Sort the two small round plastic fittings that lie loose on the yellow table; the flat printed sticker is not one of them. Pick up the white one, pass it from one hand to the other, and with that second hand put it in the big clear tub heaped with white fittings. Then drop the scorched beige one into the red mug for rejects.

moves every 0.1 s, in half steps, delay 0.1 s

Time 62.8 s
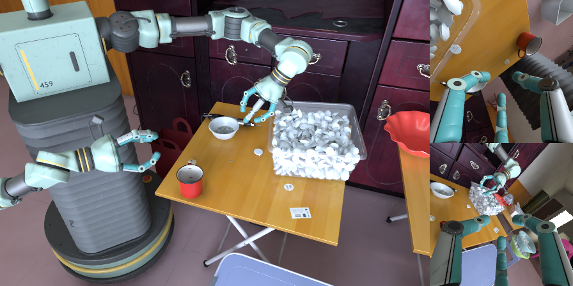C540 R453639419589509544545480413046t500469646i526515647m474515647e337663400 L521660477449586502460479411046t500531647i527484647m473484647e511605534

L484520509501544478500
L484522509501544478500
L486522510501544478500
L488522510501542478500
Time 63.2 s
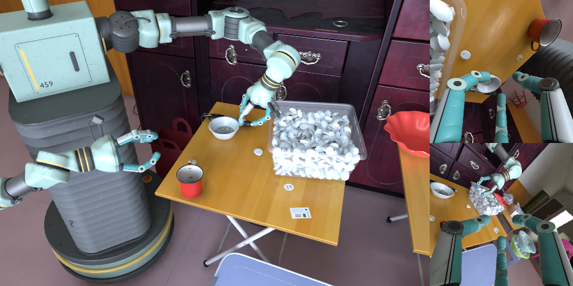C540 R453639419589509544545480413046t500469646i526515647m474515647e337663400 L519664479461591513439485422046t500531647i527484647m473484647e511605534

L490522510501542478500
L490524510501544478500
L492526512501544478500
L494528512499544478500
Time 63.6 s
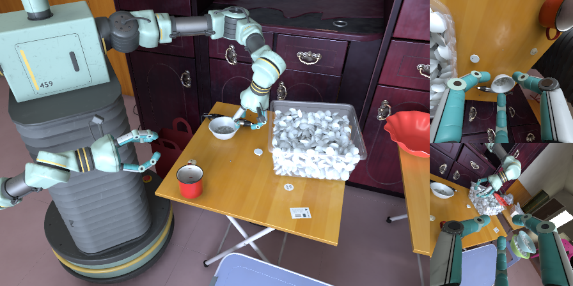C540 R453639419589509544545480413046t500469646i526515647m474515647e337663400 L518670481480595523418496443046t500531647i527484647m473484647e511605535

L496530512499542478500
L498532512499542478500
L498534512499544478500
L500534512499544478500
